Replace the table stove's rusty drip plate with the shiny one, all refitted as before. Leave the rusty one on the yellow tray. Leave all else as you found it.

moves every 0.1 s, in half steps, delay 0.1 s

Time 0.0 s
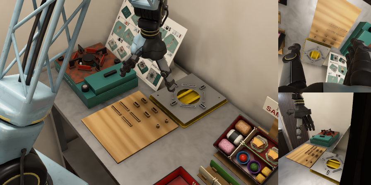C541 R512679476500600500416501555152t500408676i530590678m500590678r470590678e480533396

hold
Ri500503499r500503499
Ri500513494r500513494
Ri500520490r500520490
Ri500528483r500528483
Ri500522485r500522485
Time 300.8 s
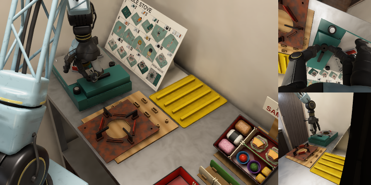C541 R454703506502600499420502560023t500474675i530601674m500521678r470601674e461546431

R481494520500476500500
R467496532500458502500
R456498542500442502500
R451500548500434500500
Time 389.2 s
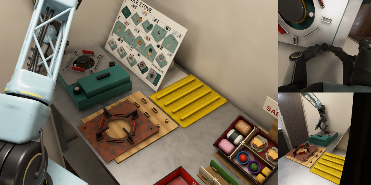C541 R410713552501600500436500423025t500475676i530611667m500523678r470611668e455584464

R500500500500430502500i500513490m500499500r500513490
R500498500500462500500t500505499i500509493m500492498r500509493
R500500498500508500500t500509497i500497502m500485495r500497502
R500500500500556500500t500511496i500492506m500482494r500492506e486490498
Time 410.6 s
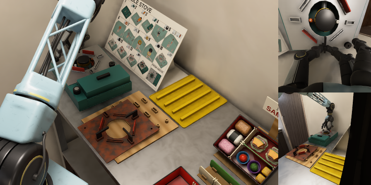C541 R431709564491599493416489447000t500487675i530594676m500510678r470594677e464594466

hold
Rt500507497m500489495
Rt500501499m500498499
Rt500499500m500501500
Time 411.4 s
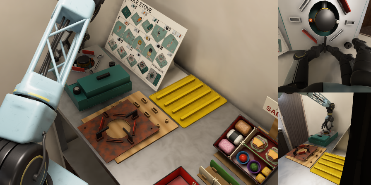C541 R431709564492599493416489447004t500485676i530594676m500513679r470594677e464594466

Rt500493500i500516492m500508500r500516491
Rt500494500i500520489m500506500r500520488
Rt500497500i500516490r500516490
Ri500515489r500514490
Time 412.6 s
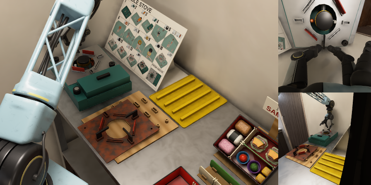C541 R431702564492599493416489447017t500479676i530624657m500519678r470624657e464590465

R547494440500528498500t500499500i500501499
R559496423502536500500
R566498416502538500500
R566498416500538498500
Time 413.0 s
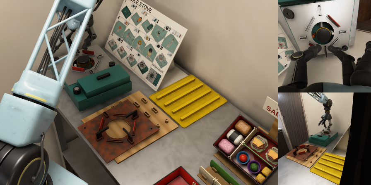C541 R442700549491600497406491468020t500478676i530625656m500521678r470624657e473573452

R564500416500538498500
R564500416500540500500
R566498416500540500500
R564498416500538498500
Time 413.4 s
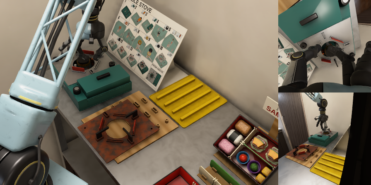C541 R454700533492600500401492494020t500478676i530625657m500521678r470624657e477563442

R564498416500538498500
R564498416500538498500
R566500416500540498500
R564500418500540498500
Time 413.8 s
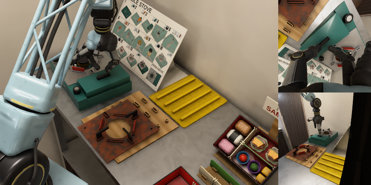C541 R470700513494600504404493527020t500477676i530625657m500521678r470624657e478549426

R564500418500538498500
R564500416500538498500
R564500416500538498500
R564500418500540498500
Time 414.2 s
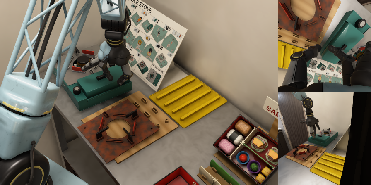C541 R482700497496600507414493551020t500477676i530625657m500521678r470624657e478543417

R559500421500544498500
R554512429500542498500
R544536441500526498500
R532554460498510500500
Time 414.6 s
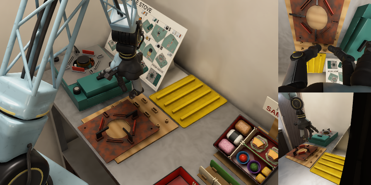C541 R495701479500600509434493575020t500477676i530625657m500521678r470624657e478538409

R517552480498502500500
R505538495
R498518500
hold
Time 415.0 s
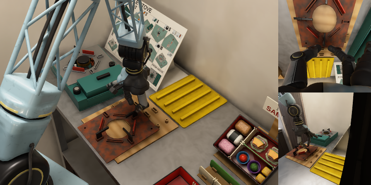C541 R499712474500600508438494578020t500477676i530625657m500521678r470624657e482543413

hold
hold
R498520498
R498540498502500498500
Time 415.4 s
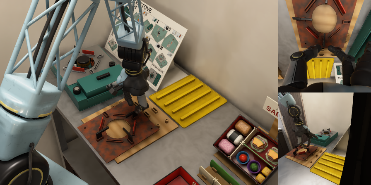C541 R499712474500600508438494578020t500477676i530625657m500521678r470624657e482543413

R500542500
R500530502
R502516500
hold
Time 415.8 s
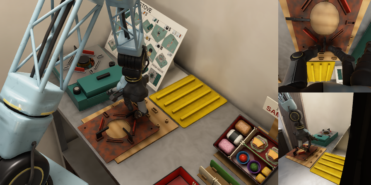C541 R499720474501600509438494578020t500477676i530625657m500521678r470624657e484547419

hold
Rt500502500m500498500
Rt500505500m500495500
Rt500505500m500495500
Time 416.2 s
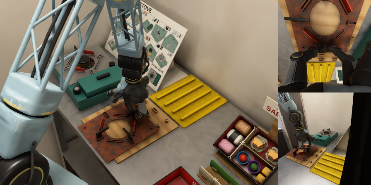C541 R499721474501600509438494578019t500478676i530625657m500520678r470624657e484547419

Rt500505500m500495500
Rt500505500m500494500
Rt500505500m500495500
Rt500505500m500494500
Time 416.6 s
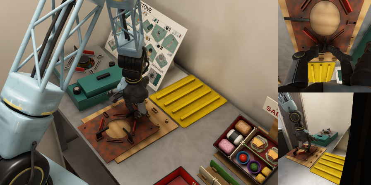C541 R499721474501600509438494578006t500484676i530625657m500513678r470624657e484547419

Rt500501500m500498500
Rt500504498i500498502m500493497r500499501
Rt500508496i500493506m500486493r500493506
R500498498t500511495i500493506m500482491
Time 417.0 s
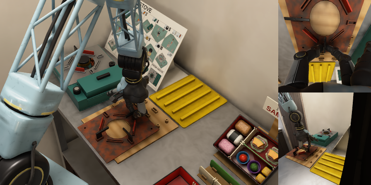C541 R499721474501600509438494578002t500486676i530624657m500511678r470624658e484547419

R500490498i500492506r500492506
R500484500t500511495i500492506r500492506
R500480500i500492506m500483492r500492506
R500478498i500492505r500492505
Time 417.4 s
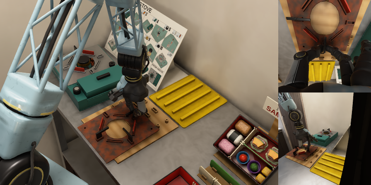C541 R499718474501600509438494578000t500487675i530614665m500510678r470614666e484546418

R500476498i500492505r500492505
R498478498i500492505r500492505
R498486500i500492505r500492505
Ri500492505r500492504
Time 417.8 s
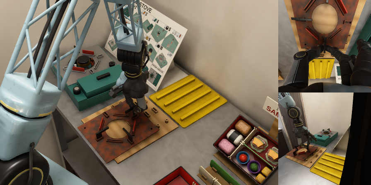C541 R499713473501600509438494578000t500487675i530603672m500510678r470603673e482543414

hold
hold
R500476500i500499500r500496501
R498448502
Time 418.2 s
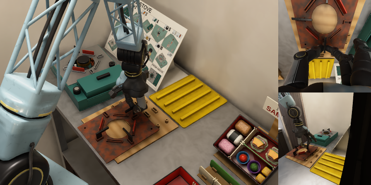C541 R499713473501600509438494578000t500487675i530598676m500510678r470597675e482543414

R492424513
R484418530i500498500
R470442560500502498500
R456474583503504496500i500497501
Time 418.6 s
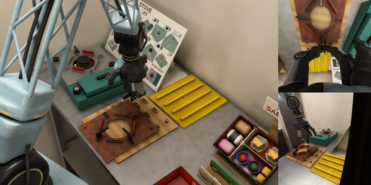C541 R497697478502600510438494578000t500487675i530596676m500510678r470594676e476536406

R450494598505504495500
R450500598505502495500
R449500596505502497500
R450500598505502497500
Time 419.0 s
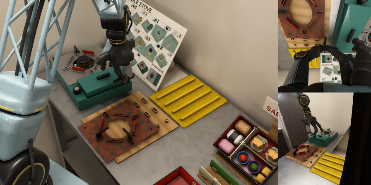C541 R486696499505599512440494579000t500487675i530594676m500510678r470594676e469538416

R450500598505504497500
R449500596505504495500
R449500596505502495500
R449500596505502497500
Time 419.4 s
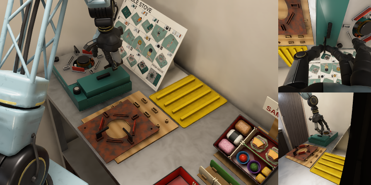C541 R476696521509599514442494581000t500487675i530594676m500510678r470594676e461544428

R451500596506502497500
R451500596507502495500
R449498596505502495500
R451502594505502495500
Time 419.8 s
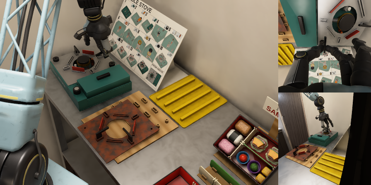C541 R463696545513598517443493582000t500487675i530594676m500510678r470594676e451555443

R462514576505502497500
R473526553504502499500
R486530526
R497526508
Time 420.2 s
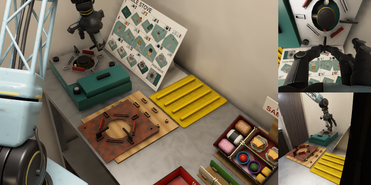C541 R457699557514597518444493583000t500487675i530594676m500510678r470594676e447562451

R502516498
hold
hold
hold
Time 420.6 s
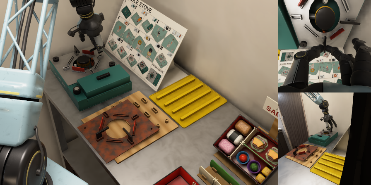C541 R457702557514597519444492583000t500487675i530594676m500510678r470594676e446565453

R498502498502500498500
R498506498
R499508496502500498500
R501510496
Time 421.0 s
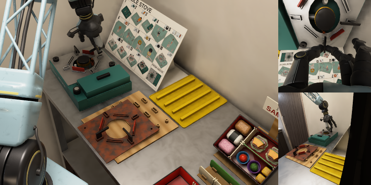C541 R457703557515597520444492582000t500487675i530594676m500510678r470594676e445564452

R500510498
R500510500
R500510500
R496506497
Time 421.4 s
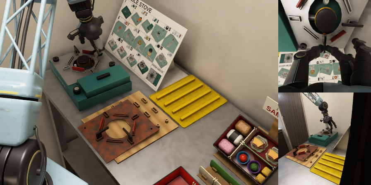C541 R457706557516597520444492582000t500487675i530594676m500510678r470594676e445565453

R495502495
R502502500493500509500
R509504505485500520500
R513506508485500524500
